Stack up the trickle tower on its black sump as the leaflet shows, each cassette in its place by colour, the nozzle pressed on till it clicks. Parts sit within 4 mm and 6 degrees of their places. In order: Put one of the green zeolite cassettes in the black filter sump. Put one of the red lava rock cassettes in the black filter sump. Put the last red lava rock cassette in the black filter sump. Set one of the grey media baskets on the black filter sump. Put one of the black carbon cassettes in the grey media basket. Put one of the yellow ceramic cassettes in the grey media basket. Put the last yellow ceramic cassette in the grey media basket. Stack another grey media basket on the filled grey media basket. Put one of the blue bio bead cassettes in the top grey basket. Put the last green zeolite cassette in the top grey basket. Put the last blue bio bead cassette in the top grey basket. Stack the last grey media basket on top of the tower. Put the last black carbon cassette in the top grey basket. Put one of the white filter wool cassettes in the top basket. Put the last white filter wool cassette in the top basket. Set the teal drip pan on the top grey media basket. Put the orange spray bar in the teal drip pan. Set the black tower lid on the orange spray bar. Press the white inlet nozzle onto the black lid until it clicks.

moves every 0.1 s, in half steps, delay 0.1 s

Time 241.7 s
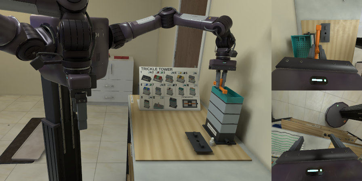C520 R466565370500600500462500593094e393488358 L607573480499597477400499503012e542497533

L547506561500488500500
L529504542500492500500
L517502526
L506500511
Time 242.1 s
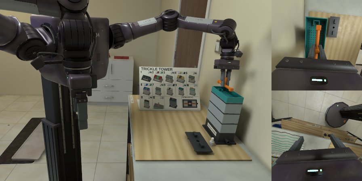C520 R466565370500600500462500593094e393488358 L618576494501597478400499494012e544500530

L499498504
hold
hold
hold
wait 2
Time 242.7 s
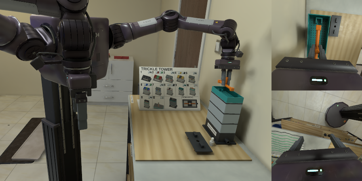C520 R466565370500600500462500593094e393488358 L620576496501598478400500494012e544500529

L493498497
L491498495
hold
hold
L496500499
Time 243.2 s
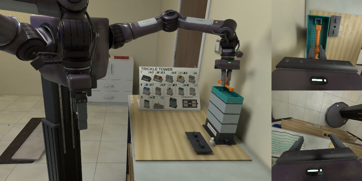C520 R466565370500600500462500593094e393488358 L619576495501598478400500494012e544500529

L497506484498498498500
L497512468494498499500
L496512466494500499500
L497508472496500499500
